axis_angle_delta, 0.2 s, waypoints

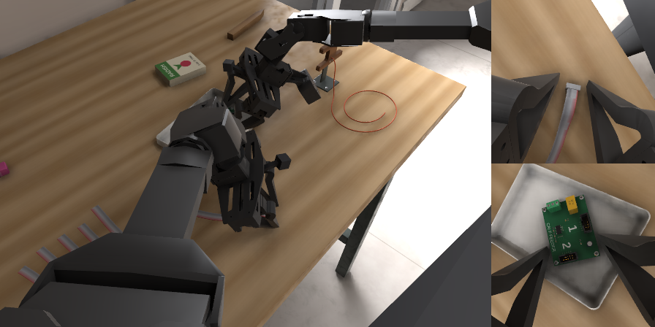R 579 -41 16, 26 46 -85, 86 -52 -1, 64. L 375 40 16, -30 -33 -89, -75 66 0, 36. Camera 136 309 530, 49 -44 -75, -64 -77 3

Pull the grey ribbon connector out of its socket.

right position: -0.2 -0.2 0.5; rotation: -0.96 -0.26 -0.09 0.1
left position: -0.2 0.2 0.3; rotation: 0.66 0.54 -0.53 0.4
